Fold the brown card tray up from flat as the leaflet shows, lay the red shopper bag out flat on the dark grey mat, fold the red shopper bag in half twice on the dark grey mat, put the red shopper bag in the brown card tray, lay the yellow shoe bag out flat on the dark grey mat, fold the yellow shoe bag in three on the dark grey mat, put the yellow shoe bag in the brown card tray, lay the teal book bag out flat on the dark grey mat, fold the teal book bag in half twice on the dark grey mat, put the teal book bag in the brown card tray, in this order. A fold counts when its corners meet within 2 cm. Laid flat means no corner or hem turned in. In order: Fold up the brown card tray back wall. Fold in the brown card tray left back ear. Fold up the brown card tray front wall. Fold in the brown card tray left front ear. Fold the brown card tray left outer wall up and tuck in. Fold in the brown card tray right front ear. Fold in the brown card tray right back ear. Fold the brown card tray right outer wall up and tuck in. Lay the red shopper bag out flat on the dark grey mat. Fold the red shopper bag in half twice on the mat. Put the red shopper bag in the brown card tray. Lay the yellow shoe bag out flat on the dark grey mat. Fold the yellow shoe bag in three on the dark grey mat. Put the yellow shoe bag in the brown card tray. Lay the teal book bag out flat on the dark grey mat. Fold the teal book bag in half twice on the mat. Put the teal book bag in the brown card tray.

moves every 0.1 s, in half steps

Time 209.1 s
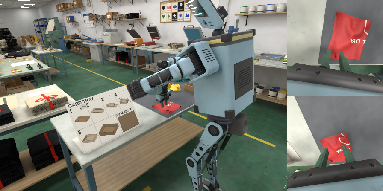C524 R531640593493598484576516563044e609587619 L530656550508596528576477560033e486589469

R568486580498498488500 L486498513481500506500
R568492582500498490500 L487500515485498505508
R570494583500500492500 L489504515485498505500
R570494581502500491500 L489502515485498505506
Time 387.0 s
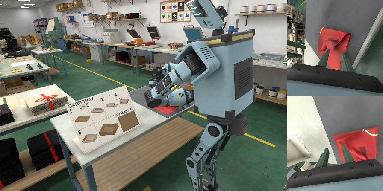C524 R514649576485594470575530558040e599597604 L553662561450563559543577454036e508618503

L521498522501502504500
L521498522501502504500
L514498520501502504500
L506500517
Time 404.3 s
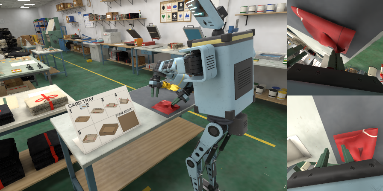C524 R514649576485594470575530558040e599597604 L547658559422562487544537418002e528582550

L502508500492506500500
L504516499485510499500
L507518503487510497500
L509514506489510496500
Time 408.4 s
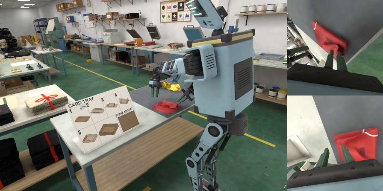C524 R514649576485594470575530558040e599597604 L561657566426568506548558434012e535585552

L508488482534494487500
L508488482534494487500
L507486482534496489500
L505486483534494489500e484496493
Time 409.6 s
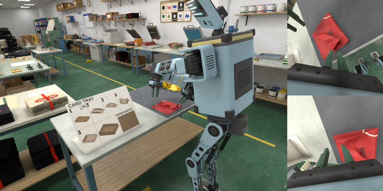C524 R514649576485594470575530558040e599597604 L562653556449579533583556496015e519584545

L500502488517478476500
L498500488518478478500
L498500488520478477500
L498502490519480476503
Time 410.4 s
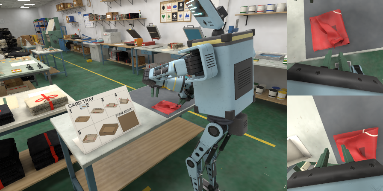C524 R514649576485594470575530558040e599597604 L561653551467584543591517536025e505590530

L498500488518478478500
L498500488520480477500
L498500490520480477500
L498500492515484483500e483510467
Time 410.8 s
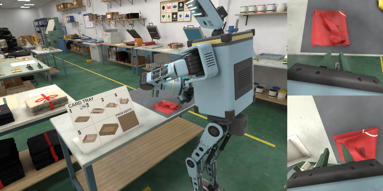C524 R514649576485594470575530558040e599597604 L561653549473583550586498550025e500595520

L499500496506492491500e493500485
L500500498502498498500
L500500500
hold
hold
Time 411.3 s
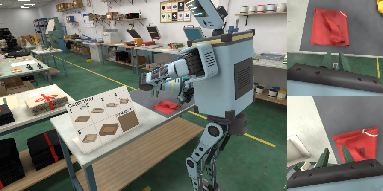C524 R514649576485594470575530558040e599597604 L561653548475582551584493553025e499595518

Le503482522
Le509464541
Le512456547
L500500500e516454548
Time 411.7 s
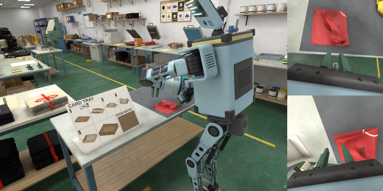C524 R514649576485594470575530558040e599597604 L561653548475582552585493553025e501588525

L498504502500494502500e521470543
L496512509501480506500e527506529
L495516513502470508500
L497518515502468510500
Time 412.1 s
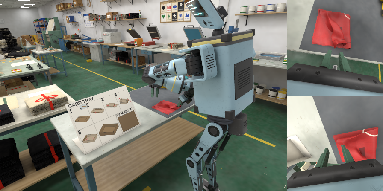C524 R514649576485594470575530558040e599597604 L560655550468581550579494561025e506588532

L497518515502466510500
L497518515502466510500e535542509
L497518515502468510497e535536509
L497518513502470510500e532528508
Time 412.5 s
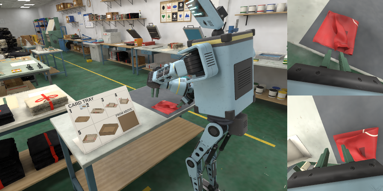C524 R514649576485594470575530558040e599597604 L559660553448576539559499581024e513598533

L494516511502476508500e524516509
L494514509501488504500e509506506
L491512506e500502500
L489510504e495498497
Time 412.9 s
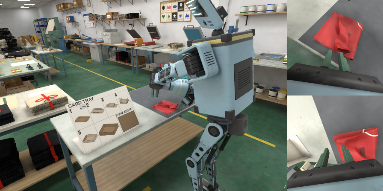C524 R514649576485594470575530558040e599597604 L558663555442574533550500587022e516600534

L491512506
L491512506
L491512506
L491512504
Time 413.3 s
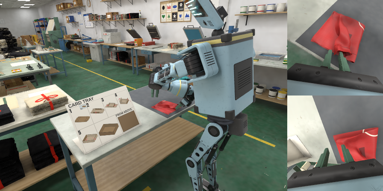C524 R514649576485594470575530558040e599597604 L556665557442574533550500587022e515600533

L493510504
L495506503
hold
L500500500
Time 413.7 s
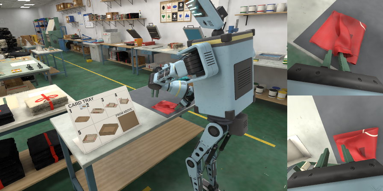C524 R514649576485594470575530558040e599597604 L555667557442574533550500587022e515600533

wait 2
L496500503
L495500503500500500493
L495498503
hold
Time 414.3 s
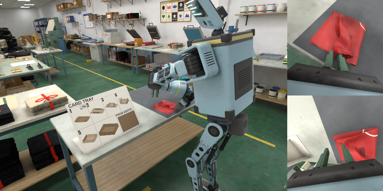C524 R514649576485594470575530558040e599597604 L554667558442574533550500587015e514599533

L500500500
L502500500500500500494
hold
L500500500
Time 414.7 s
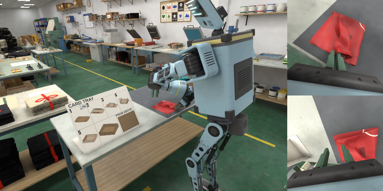C524 R514649576485594470575530558040e599597604 L554666558442574533550500587007e514599533

hold
L500500500500500500495
L500500500
hold
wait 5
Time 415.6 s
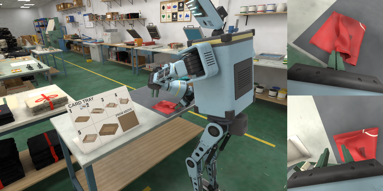C524 R514649576485594470575530558040e599597604 L554666558442574533550500587002e514599533

L495496497491512506500
L493492495482522512500
L493490495480526514500e504470522
L491490496480526514500
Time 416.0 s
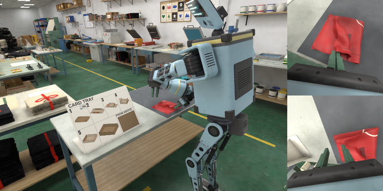C524 R514649576485594470575530558040e599597604 L552665557441573534562515577002e514595535

L493488495480526514500
L492490493479526515500
L491492494479526515500
L491494494479526515500
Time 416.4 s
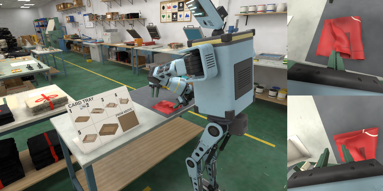C524 R514649576485594470575530558040e599597604 L550663556439572534573534559002e515590539

L491494494479526515500
L490496492479526515500e508474519
L488498492479524515500e510474518
L488498492479524515500
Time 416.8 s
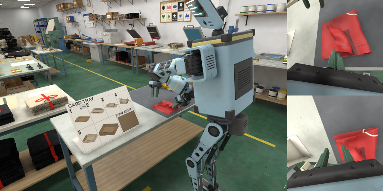C524 R514649576485594470575530558040e599597604 L548662554438570534578550538002e516585542

L488498492479526515500
L490500492479526517500
L490500492479524517500
L490500492479524515500
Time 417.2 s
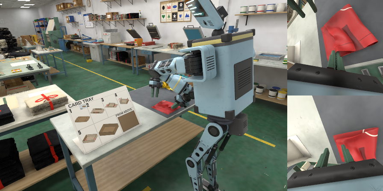C524 R514649576485594470575530558040e599597604 L546662552436568535576564513002e519581545

L488500492479524515500
L488500492479522515500e516480517
L488502492479522515500
L488502492477524515500
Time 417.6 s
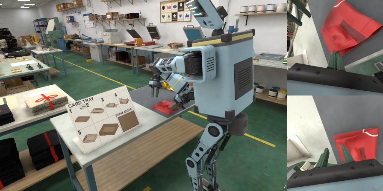C524 R514649576485594470575530558040e599597604 L543662551434567535568573489002e522577548

L488504490477526515500e500500500
L488504490477524515500e487514486
L488506490477524515500e480520482
L488506492477524515500e482520481
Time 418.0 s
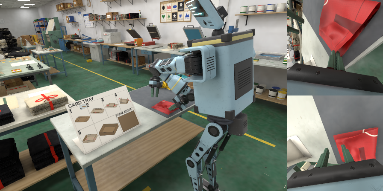C524 R514649576485594470575530558040e599597604 L541663549433566536557575467002e520579547

L488506492477524515500e482522481
L488506492480522514500e482518483
L493504495488514509500e490512490
L498500498
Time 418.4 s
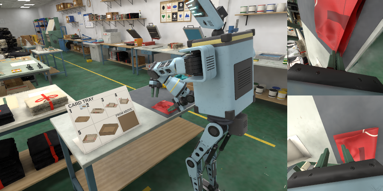C524 R514649576485594470575530558040e599597604 L539664547432564536543574448002e517583543

hold
hold
R509516492504500499487 L500502498500502502500e496512493
R515532485507498496473 L497506495503502505500e493522487
R519538482509498496500 L497506495503502505500e495526485
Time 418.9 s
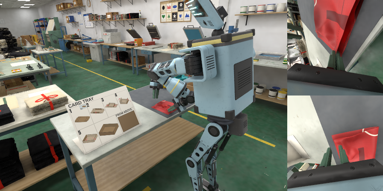C524 R516653574486595473575528560016e600599604 L538665547431563537541575448002e516585542

R519536482509500496484 L497504496503504505500e492524483
R521538483509500496500 L497506495503504505500e492524483
R517534484509498496500 L497506495503502505500e495522485
R508530490 Le496512491
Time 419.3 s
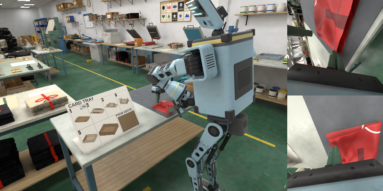C524 R520660571489597480576521562000e601602602 L538666546430559540537578449002e514590538

R500528498
R496524503
R496522503
R492518502
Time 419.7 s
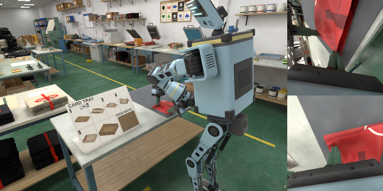C524 R520666571490597480575521562000e600603599 L538666546430559540536578449002e514591538

R491514504
R489508506
R487506507
R485506507
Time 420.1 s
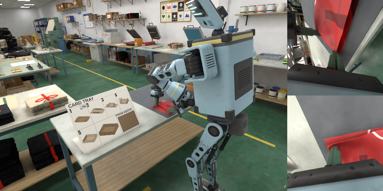C524 R517668572490597480575521562000e598603597 L538666546429559540536578450002e514591538

R486506509
R487504507
R487502507
R485502507
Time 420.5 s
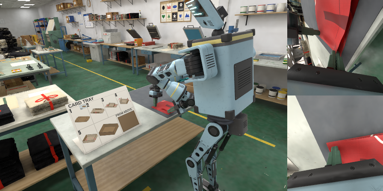C524 R515669573490597480576521562000e596601594 L538666546429559540537578450002e514591538

R485502507
hold
hold
R500502500
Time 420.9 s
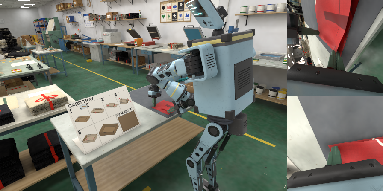C524 R513669574490597480575521562000e594600592 L538666546430559540537578450002e514591538

hold
hold
L500504498
L500506498500502500510
L498502500500502500505
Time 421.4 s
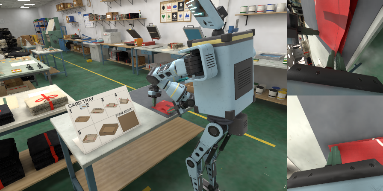C524 R513669574490597480575521562000e594600592 L538666546430558540536579450006e514591538

L500500500500500500503
L498502500
L498498500500500498500
L500500492497500495500
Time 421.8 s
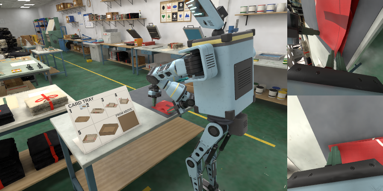C524 R513669574490597480575521562000e594600592 L537666546430559540537578450008e514591538

L505500485494500491500
L507498482494500489500
L506496480494500489500
L507492482491500486500
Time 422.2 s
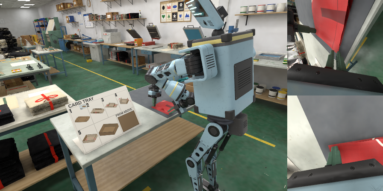C524 R513669574490597480575521562000e594600592 L539665541435566537543572446008e511589536

L505488485490502484500
L503480485487502478500
L505474487485502475500
L508470488484504473500
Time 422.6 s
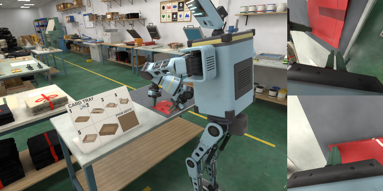C524 R513669574490597480575521562000e594600592 L540661538448580531553558438008e503581532

L508472488484504473500e451450459
L505482493490502484500e466474466
hold
hold
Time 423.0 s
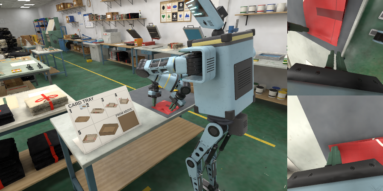C524 R513669574490598480575521562000e594600592 L541657537457586526557549434008e496574526

hold
R498484500 L510494518507474486500e480524463
R498470502 L519486535515450472500e472532445
R500462502 L521482541518440468500e478524455
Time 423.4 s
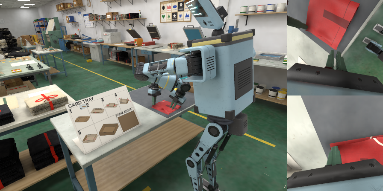C524 R512665574490598480575521562000e594599594 L544655542463590523577543454008e493578520

R505464503500500500510 L523482542518440470506e490518471
R517470511501500496508 L526486546517440472500e499524484
R531472520503498493523 L529490551517438472517e507528496
R552484536502496489500 L534500556517436474500e517538511
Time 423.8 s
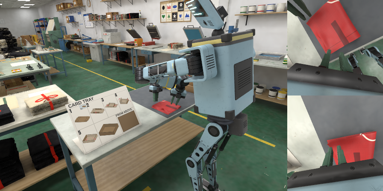C524 R518659578493598482575517563021e597598600 L550653552473594520596527501028e493583516

R567488549503494485524 L540502563516434478513e529544521
R575490556505494483500 L540504565514436479500e535544523
R576490554504494481517 L540504565514436479513e535542523
R576494554504494481500 L540506563512436479500e540544524
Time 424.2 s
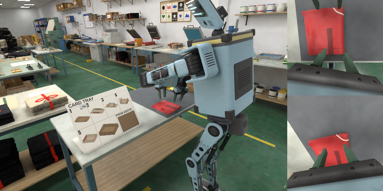C524 R534657589506599485574505567054e606598611 L559654566480596518586509550054e500593521

R570490551505494483500 L535504560512440481500e539538520
R543494532 L522502536508464488500
R516500509 L508500511503488495500
R502500498500500498500
